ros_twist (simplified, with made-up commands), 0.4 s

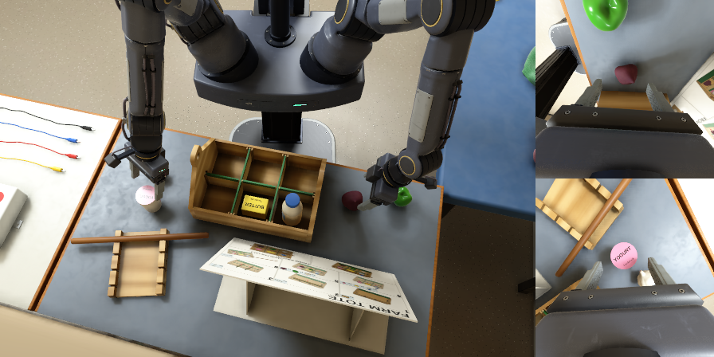R 415 -327 907, 26 -22 -94, -65 -76 0, 82. L 405 235 884, -8 -33 -94, 97 -23 -1, 81. Base. Camera 860 35 1892, -43 -5 -90, -5 100 -3

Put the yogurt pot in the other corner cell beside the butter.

right_twist: {linear: {x: 0.003, y: -0.001, z: -0.012}, angular: {x: 0.00, y: 0.00, z: 0.00}}
right_gripper: {position: 0.082}
left_twist: {linear: {x: 0.000, y: 0.000, z: 0.000}, angular: {x: 0.00, y: 0.00, z: 0.00}}
left_gripper: {position: 0.081}
cmd_vel: {linear: {x: 0.000, y: 0.000}, angular: {z: 0.000}}
